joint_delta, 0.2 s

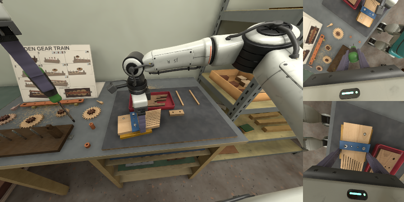R joints 109 17 -108 91 -72 78 -20, 457 -39 51, 0 0 -100, 100 0 0, 107. L joints 131 37 -102 82 121 -107 -8, 458 216 277, 0 0 -100, -82 -58 0, 31. Torso joints 307. Base. Camera 152 -19 425, 74 -17 -65, -23 -97 0

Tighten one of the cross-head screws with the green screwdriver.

R511529521512514500488500 L501499500500500500501469
